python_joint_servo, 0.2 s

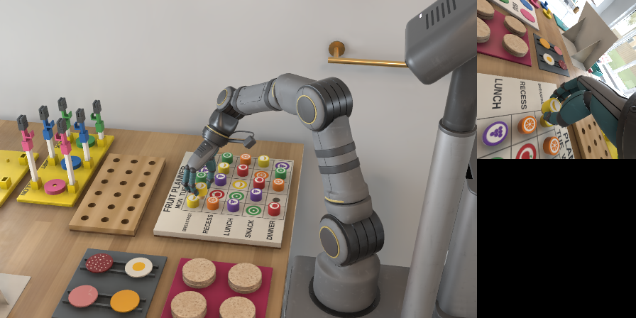R joints 52 19 8 101 38 66 -108, 409 -203 92, 0 0 -100, 70 71 0, 23, tips 13 21 104, 20 57 105, 6 57 105. Torso joints 506. Base. Camera 119 970 984, 14 -82 -56, -99 -16 -1
arm.servo_j([0.914, 0.331, 0.141, 1.761, 0.671, 1.149, -1.885])
arm.gripper.move(0.023)
arm.move_thumb(0.013, 0.021, 0.104)
arm.move_index(0.020, 0.057, 0.105)
arm.move_middle(0.006, 0.057, 0.105)
torso.move(0.506)
base.move(0.000, 0.000, 0.000)

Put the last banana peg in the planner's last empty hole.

arm.servo_j([1.034, 0.256, 0.075, 1.861, 0.655, 1.239, -2.038])
arm.gripper.move(0.009)
arm.move_thumb(0.014, 0.034, 0.101)
arm.move_index(0.019, 0.050, 0.103)
arm.move_middle(0.005, 0.050, 0.102)
